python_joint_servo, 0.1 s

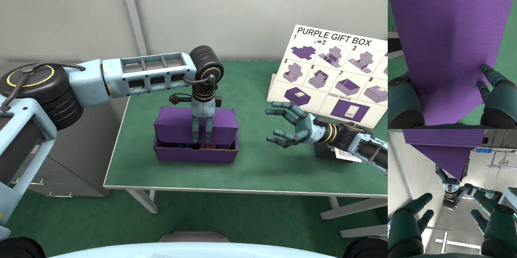R joints 24 66 -55 83 -1 76 -37, 429 -226 204, 14 98 16, -99 15 -6, 73, tips 19 -44 131, 19 46 132, -19 45 131, -19 -46 132. L joints 81 9 -93 81 -98 85 70, 462 -25 144, -1 0 -100, 100 -3 -1, 98, tips 19 57 130, 19 -57 131, -19 -57 131, -19 58 131. Torso joints 754. Base. Head 0 57. Camera 122 -2 640, 54 0 -84, 0 -100 0
right.servo_j([0.422, 1.155, -0.960, 1.441, -0.024, 1.322, -0.650])
right.gripper.move(0.073)
right.move_thumb(0.019, -0.044, 0.131)
right.move_index(0.019, 0.046, 0.132)
right.move_middle(-0.019, 0.045, 0.131)
right.move_ring(-0.019, -0.046, 0.132)
left.servo_j([1.415, 0.165, -1.618, 1.405, -1.702, 1.478, 1.215])
left.gripper.move(0.098)
left.move_thumb(0.019, 0.057, 0.130)
left.move_index(0.019, -0.057, 0.131)
left.move_middle(-0.019, -0.057, 0.131)
left.move_ring(-0.019, 0.058, 0.131)
torso.move(0.754)
base.move(0.000, 0.000, 0.000)
head.move(0.002, 0.996)

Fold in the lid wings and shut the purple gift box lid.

right.servo_j([0.316, 1.251, -1.000, 1.493, 0.193, 1.373, -0.341])
right.gripper.move(0.054)
right.move_thumb(0.019, -0.033, 0.131)
right.move_index(0.019, 0.035, 0.132)
right.move_middle(-0.019, 0.034, 0.131)
right.move_ring(-0.019, -0.035, 0.132)
left.servo_j([1.409, 0.194, -1.639, 1.488, -1.754, 1.443, 1.277])
left.gripper.move(0.083)
left.move_thumb(0.019, 0.056, 0.131)
left.move_index(0.019, -0.053, 0.131)
left.move_middle(-0.019, -0.052, 0.132)
left.move_ring(-0.019, 0.057, 0.131)
